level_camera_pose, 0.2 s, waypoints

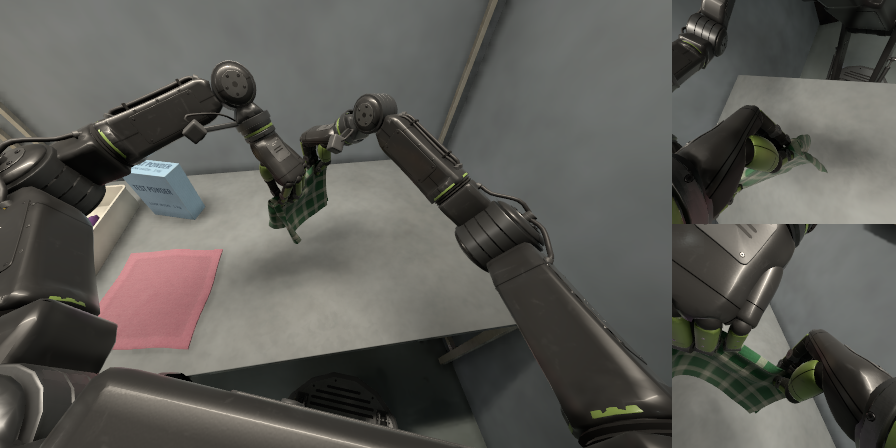R -62 343 492, -21 97 12, -83 -24 50, 1, tips 15 31 123, 21 47 124, 3 47 126, -12 47 122, -27 49 109. L -120 344 371, -14 98 10, -84 -18 52, 0, tips 14 -36 125, 21 -50 126, 2 -50 126, -13 -48 123, -27 -49 109. Base. Head 10 49. Camera 1414, 0 75 66, 100 0 0
R484586373479597512417476550001t500500500i500500500m500500500r500500500l500500500 L470586343486598510416482552000t500500500i500500500m500500500r500500500l500500500 B500500500 E500500

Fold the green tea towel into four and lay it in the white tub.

R486586373479597512417476550000t506542478i496477487m503487492 L471586342485598510416482552000t508454474i497527486m504514491r500500499 B500507504 E499500
